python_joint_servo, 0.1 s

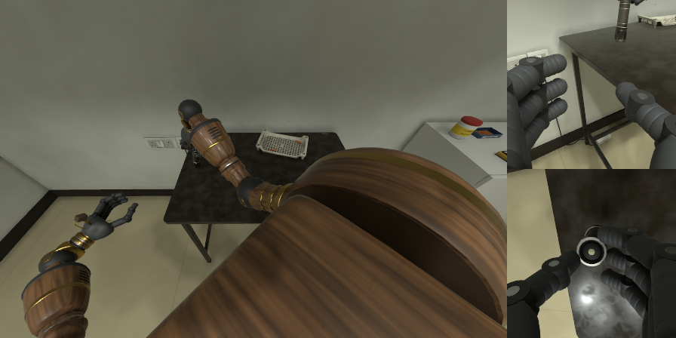R joints 42 7 80 6 -103 138, 712 -294 149, 32 -1 -95, -72 -66 -24, 21, tips 0 -19 145, 23 15 145, 0 19 147, -23 15 145. L joints 35 1 44 93 -73 -20, 705 31 86, 31 -95 -2, -94 -30 -15, 44, tips 0 32 145, 23 -30 147, 0 -30 147, -23 -30 147. Torso joints 683. Camera 106 -56 671, 47 -48 -74, -71 -70 0
right.servo_j([0.727, 0.123, 1.400, 0.108, -1.797, 2.402])
right.gripper.move(0.021)
right.move_thumb(0.000, -0.019, 0.145)
right.move_index(0.023, 0.015, 0.145)
right.move_middle(0.000, 0.019, 0.147)
right.move_ring(-0.023, 0.015, 0.145)
left.servo_j([0.616, 0.026, 0.766, 1.630, -1.275, -0.342])
left.gripper.move(0.044)
left.move_thumb(0.000, 0.032, 0.145)
left.move_index(0.023, -0.030, 0.147)
left.move_middle(0.000, -0.030, 0.147)
left.move_ring(-0.023, -0.030, 0.147)
torso.move(0.683)

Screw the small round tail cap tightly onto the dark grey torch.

right.servo_j([0.760, 0.221, 1.333, 0.165, -1.800, 2.419])
right.gripper.move(0.006)
right.move_thumb(0.000, -0.010, 0.143)
right.move_index(0.023, 0.013, 0.145)
right.move_middle(0.000, 0.010, 0.144)
right.move_ring(-0.023, 0.013, 0.145)
left.servo_j([0.615, 0.025, 0.768, 1.629, -1.276, -0.342])
left.move_thumb(0.000, 0.031, 0.145)
